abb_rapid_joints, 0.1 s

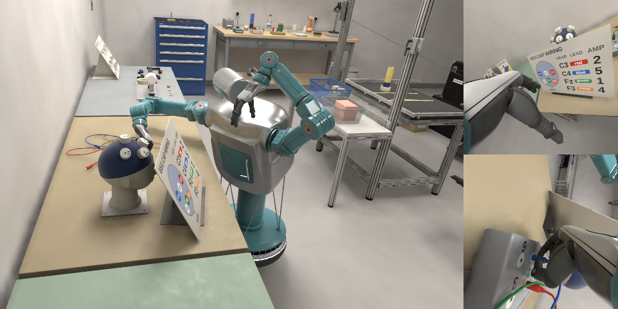R joints 86 79 -50 123 107 -46 -80, 588 -243 57, 73 14 -67, -18 98 1, 1, tips 17 34 107, 19 54 110, 6 45 63. L joints 167 44 -69 108 111 -115 70, 429 194 327, 0 0 -100, -100 0 0, 96, tips 15 12 123, 21 -106 124, 4 -106 125. Torso joints 32. Base. Camera 1441 915 793, -72 -54 -45, -63 77 8
T_ROB_R: MoveAbsJ [85.7,78.9,-49.8,123.1,107.0,-45.7,-79.8], vmax, fine, tool0;
T_ROB_R: g_MoveTo 1.1;
T_ROB_R: Set_thumb [17.3,33.6,107.2];
T_ROB_R: Set_index [18.6,54.3,110.3];
T_ROB_R: Set_middle [6.3,45.0,62.8];
T_ROB_L: MoveAbsJ [167.1,44.5,-69.1,107.9,110.9,-115.3,70.1], vmax, fine, tool0;
T_ROB_L: g_MoveTo 96.0;
T_ROB_L: Set_thumb [15.2,12.0,123.1];
T_ROB_L: Set_index [21.2,-105.7,124.2];
T_ROB_L: Set_middle [4.1,-106.2,125.3];
Set_torso [32.3];
Set_base [0.0,0.0,0.0];

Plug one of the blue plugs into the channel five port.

T_ROB_R: MoveAbsJ [84.9,82.7,-48.8,126.4,109.2,-44.6,-80.0], vmax, fine, tool0;
T_ROB_R: g_MoveTo 0.0;
T_ROB_R: Set_thumb [17.3,32.6,107.2];
T_ROB_R: Set_index [18.7,55.3,110.3];
T_ROB_R: Set_middle [6.2,45.1,62.9];
T_ROB_L: MoveAbsJ [167.1,44.5,-69.1,108.1,111.0,-115.3,70.3], vmax, fine, tool0;
Set_base [0.0,-0.2,0.0];
